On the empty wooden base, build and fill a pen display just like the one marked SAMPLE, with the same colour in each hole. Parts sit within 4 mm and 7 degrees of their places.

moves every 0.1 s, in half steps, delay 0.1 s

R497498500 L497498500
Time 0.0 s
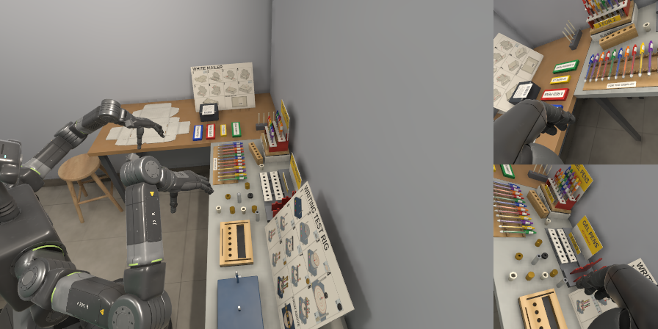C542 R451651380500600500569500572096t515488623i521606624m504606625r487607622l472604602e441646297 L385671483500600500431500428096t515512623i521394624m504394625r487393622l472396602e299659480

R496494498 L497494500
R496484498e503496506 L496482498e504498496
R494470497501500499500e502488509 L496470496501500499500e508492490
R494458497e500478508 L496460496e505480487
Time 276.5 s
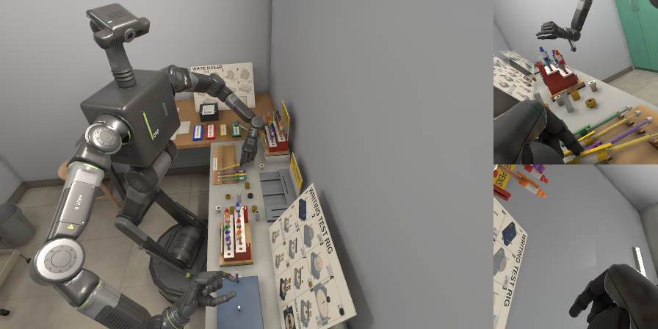C542 R485673322599484497496458591009t515530624i516564625m506544574r490541566l479539560e389634320 L485719496467588465502538593003t515467624i516441626m506456573r490460564l478461558e450648572

L497492500
L499496501
hold
hold
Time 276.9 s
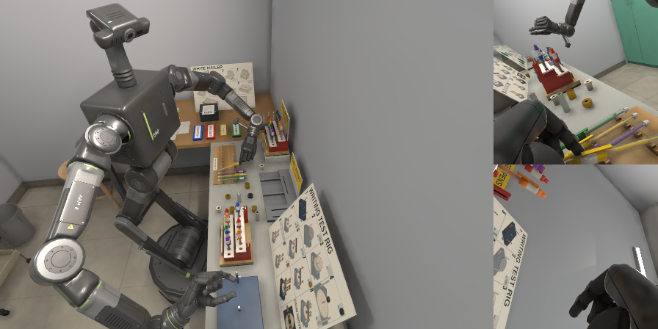C542 R485673322599484497496458591009t515530624i516564625m506544574r490541566l479539560e389634320 L484717496467589470504533594003t515467624i516441626m506456573r490460564l478461558e451645573

L500480500t500496499i500504499
L500458500t501492498i501508498m500500498r500499499l501500499
L500436497499502499500t501488497i502512496m500500497r500500497l501499497
L499424490497502497500m500500497r500500497
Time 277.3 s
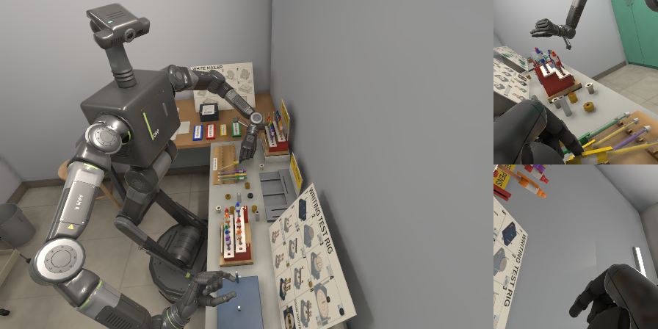C542 R485673322599484497496458591009t515530624i516564625m506544574r490541566l479539560e389634320 L484713496467589470504533594002t515466624i516442626m506456572r490460564l479461558e450643574

L498412474496506493500t502488496m500500497r500500497l501500498e504458516
L495406462495508488500m500500497r500500497l500500498
L495400453495510486500m500500497l500500498
L494398452494510484500m500500497r500499497l500500498
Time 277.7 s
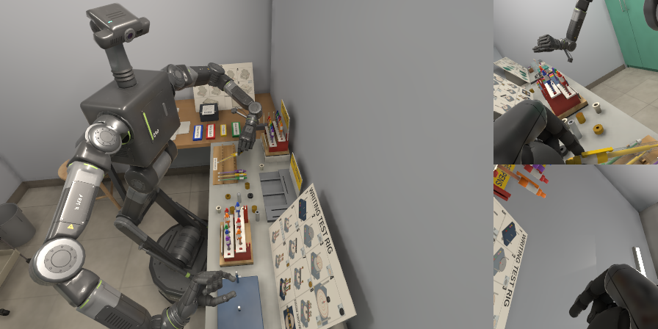C542 R485673322599484497496458591009t515530624i516564625m506544574r490541566l479539560e389634320 L484696491471590469509535593001t515465624i516443625m506456568r490460560l479460555e451635577

L494398452494510484500t501488497m500500497l500499498
L495400453492510485500
L495400453492510485500m500499498r500499498l500499498
L494398452492510485500
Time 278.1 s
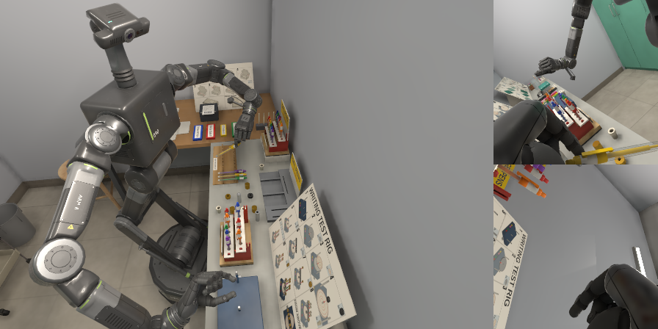C542 R485673322599484497496458591009t515530624i516564625m506544574r490541566l479539560e389634320 L483675481479592467520537591001t515465624i516443625m506456565r490459558l478459552e453632577

L492400450492510485500e535490482
L494404446492512483500t502488496m500500499r499499499l500499500
L492414434491514478500
L489428423488516475500
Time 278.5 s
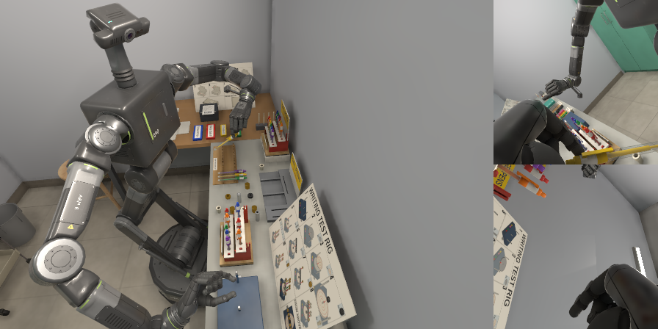C542 R485673322599484497496458591009t515530624i516564625m506544574r490541566l479539560e389634320 L482654470487593464532538587002t515465625i516443626m506455563r490458556l478459551e461630573

L487448414486518472500
L489468410486520470500
L489486407487520468500
L489496407487520468500
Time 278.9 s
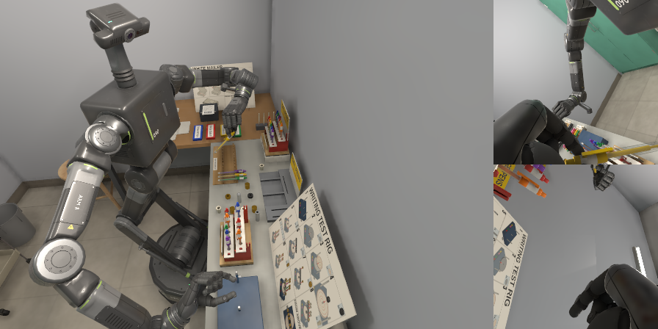C542 R485673322599484497496458591009t515530624i516564625m506544574r490541566l479539560e389634320 L480643452501591457550536578001t515465624i516443626m506455563r490457556l478458551e474634559

L487504409486520470500e546514420
L486506410486518470500
L486514410486518470500
L487522409486520470500
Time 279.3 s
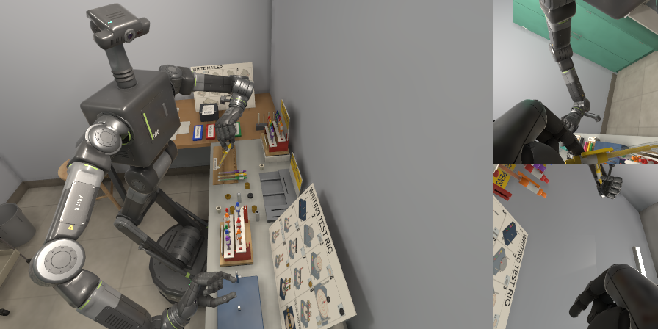C542 R485673322599484497496458591009t515530624i516564625m506544574r490541566l479539560e389634320 L478643432514585449568529567001t515465624i516443626m506455563r490457556l478458551e485637542

L489534410487520468500
L489540410486520467500
L487548409484520468500
L487554412486518470500
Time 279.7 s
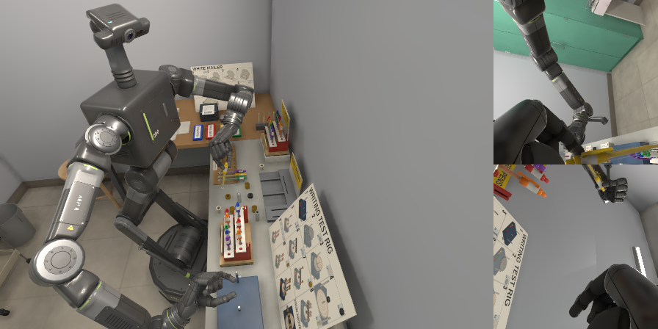C542 R485673322599484497496458591009t515530624i516564625m506544574r490541566l479539560e389634320 L477649411524576439582518554001t515465624i516443626m506455563r490457556l478458551e489642524

L490558420489516473500
L492558437490514477500
L496552466494508487500t503488496
L499544490497504494500e492516494
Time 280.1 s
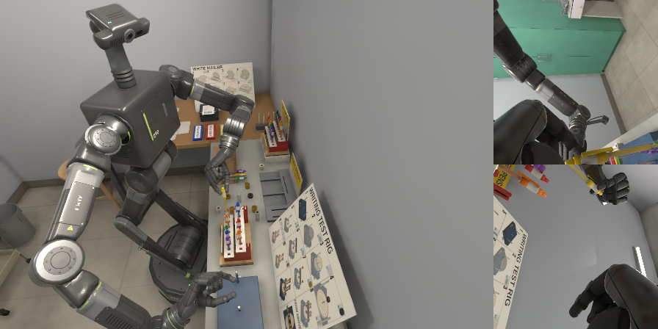C542 R485673322599484497496458591009t515530624i516564625m506544574r490541566l479539560e389634320 L475661394529565430591505542001t515465624i516443626m506455563r490457556l478458551e488649510

L500526503
hold
hold
hold
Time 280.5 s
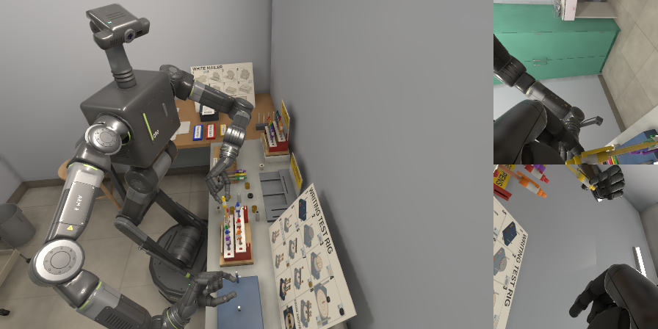C542 R485673322599484497496458591009t515530624i516564625m506544574r490541566l479539560e389634320 L475667392530564429591503541002t516465624i516443626m506455563r490457556l478458551e487651510

hold
hold
L498496504
hold
hold
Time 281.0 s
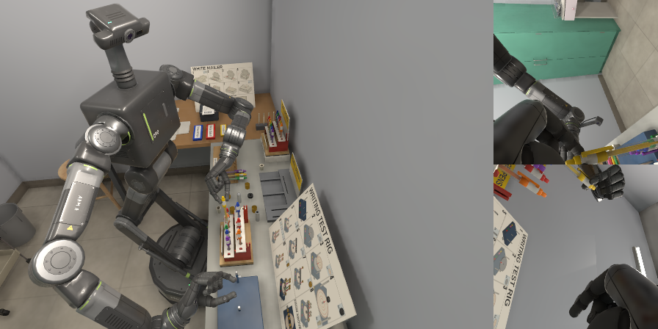C542 R485673322599484497496458591009t515530624i516564625m506544574r490541566l479539560e389634320 L475667392530564429591503541002t516465624i516443626m506455563r490457556l478458551e487651510

hold
L500512503501502501500
L503528503503506503500
L503540503
L500542503
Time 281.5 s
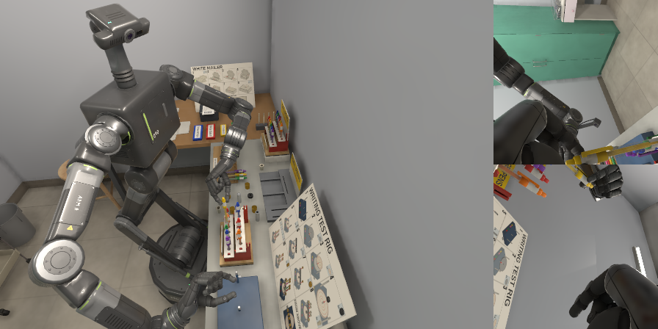C542 R485673322599484497496458591009t515530624i516564625m506544574r490541566l479539560e389634320 L475669392528565429592503539002t516465624i516443626m506455563r490457556l478458551e486652510

L497540503
L497536503
L500530503
L500522503
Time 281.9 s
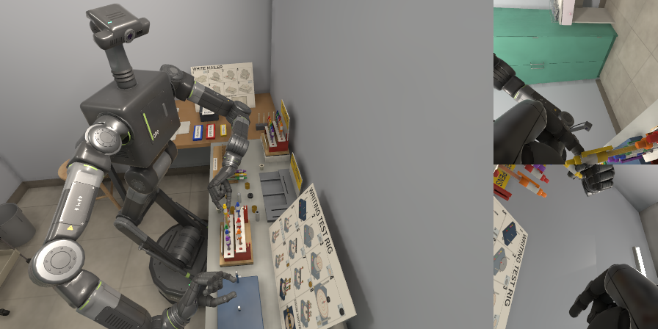C542 R485673322599484497496458591009t515530624i516564625m506544574r490541566l479539560e389634320 L475678392527565429592503538002t516465624i516443626m506455563r490457556l478458551e484656510

L500512503
hold
hold
hold
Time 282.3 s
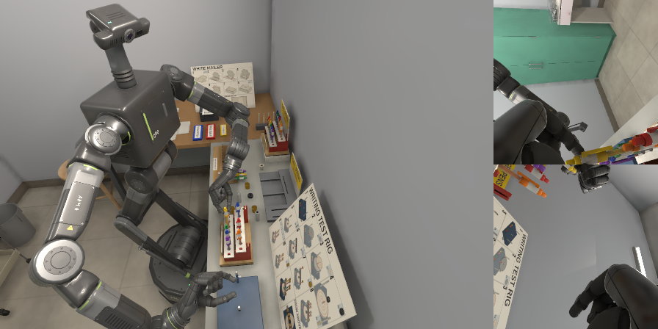C542 R485673322599484497496458591009t515530624i516564625m506544574r490541566l479539560e389634320 L475681392527565429592503538002t516465624i516443626m506455563r490457556l478458551e483657510

L499502501
L499508501501500499500
L499512501
L499510501
hold
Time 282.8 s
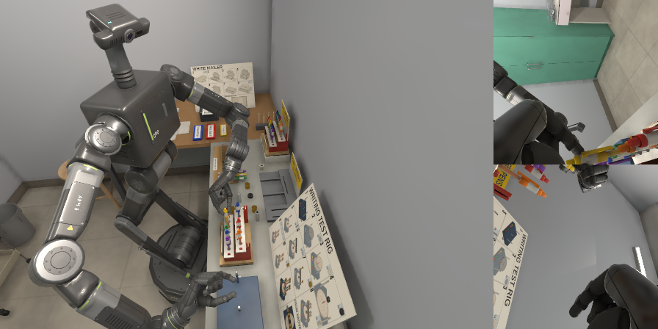C542 R485673322599484497496458591009t515530624i516564625m506544574r490541566l479539560e389634320 L475683392527565429592503538002t516465624i516443626m506455563r490457556l478458551e483658510

L500500503499502499500
hold
L500498503500500500500
hold
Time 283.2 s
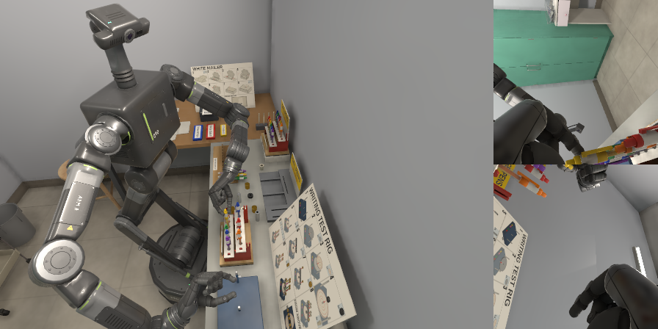C542 R485673322599484497496458591009t515530624i516564625m506544574r490541566l479539560e389634320 L475684392527565429593502538002t516465624i516443626m506455563r490457556l478458551e482658510

hold
L499516501
L500536503
L500544503
L500540503
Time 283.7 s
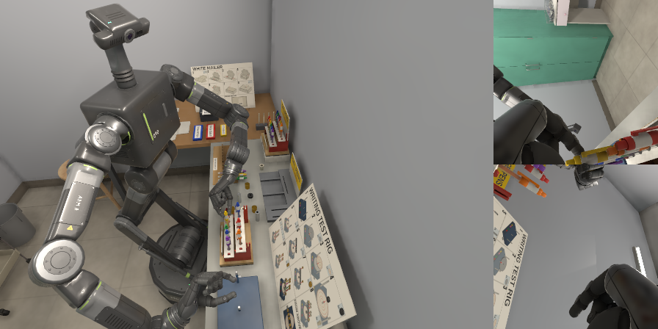C542 R485673322599484497496458591009t515530624i516564625m506544574r490541566l479539560e389634320 L475688392527565429593502538002t516465624i516443626m506455563r490457556l478458551e481660510

L499534501
L499526501
L499520501
L500516503
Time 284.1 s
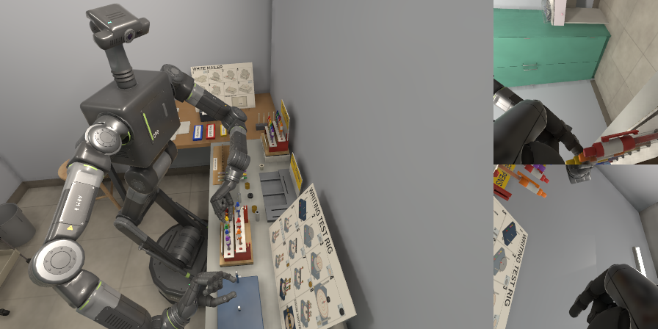C542 R485673322599484497496458591009t515530624i516564625m506544574r490541566l479539560e389634320 L475695392527565429593502538002t516465624i516443626m506455563r490457556l478458551e478663510

hold
L498502504
hold
hold
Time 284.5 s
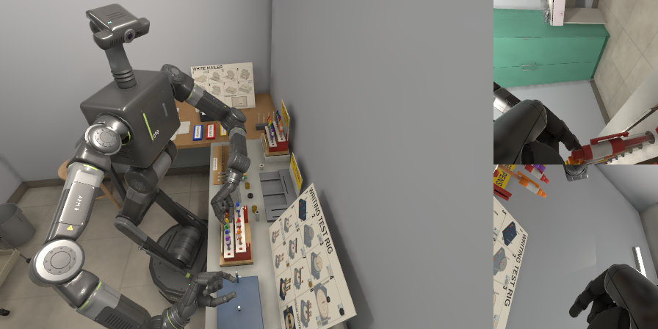C542 R485673322599484497496458591009t515530624i516564625m506544574r490541566l479539560e389634320 L475698392527565429593502538002t516465624i516443626m506455563r490457556l478458551e478664510

Lt501492498i501509497
Lt500497499i500503499
Lt500501500i500499500
Li500499500
Lt501501500i500498500
